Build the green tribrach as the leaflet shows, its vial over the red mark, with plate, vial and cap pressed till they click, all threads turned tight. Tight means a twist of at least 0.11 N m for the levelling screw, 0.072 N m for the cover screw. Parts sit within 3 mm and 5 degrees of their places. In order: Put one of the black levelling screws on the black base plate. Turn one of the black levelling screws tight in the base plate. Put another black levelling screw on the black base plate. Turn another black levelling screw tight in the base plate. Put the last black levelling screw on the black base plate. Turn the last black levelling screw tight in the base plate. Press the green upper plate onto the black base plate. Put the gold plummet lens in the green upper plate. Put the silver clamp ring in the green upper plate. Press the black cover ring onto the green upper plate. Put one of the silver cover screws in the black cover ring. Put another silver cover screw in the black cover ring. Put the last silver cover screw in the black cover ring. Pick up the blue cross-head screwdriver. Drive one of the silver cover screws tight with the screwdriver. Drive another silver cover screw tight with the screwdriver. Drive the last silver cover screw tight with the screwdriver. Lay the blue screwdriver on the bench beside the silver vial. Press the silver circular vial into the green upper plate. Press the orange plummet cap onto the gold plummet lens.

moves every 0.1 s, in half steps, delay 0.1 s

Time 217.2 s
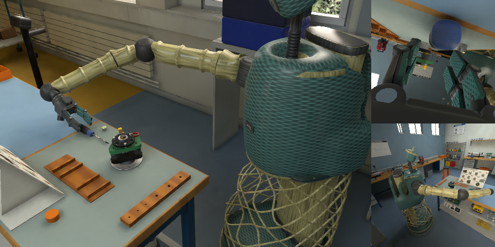C532 R380692559573537443562500579052e446637637

R502520498
R500510498
hold
hold
R502498500500500500460
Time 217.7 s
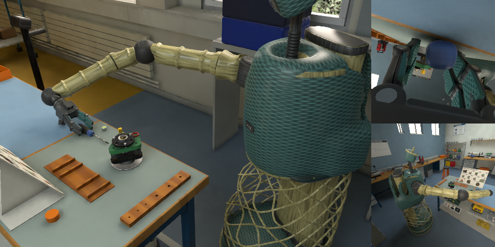C532 R381695559573537443562500579052e445638636

R502498500500500500460
R500498500500500500460
R500498498500500500468
hold
hold
hold
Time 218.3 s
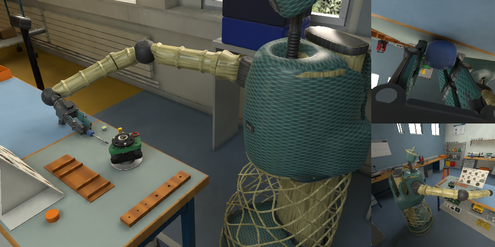C532 R381695559573537442562500579032e445638636

R502474500
R502446500
R502416498
R502398498e510462512
R502390498e512462512
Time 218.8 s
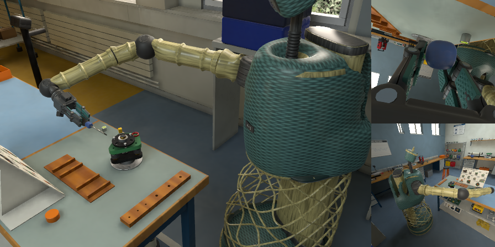C532 R381681559573537442562500578032e447633638

R502392500497498504500e511458508
R500396500485488520500e512458504
R502402498472476538500e508464501
R511412494464468547500e509470506
R522426489461462550500e514474512
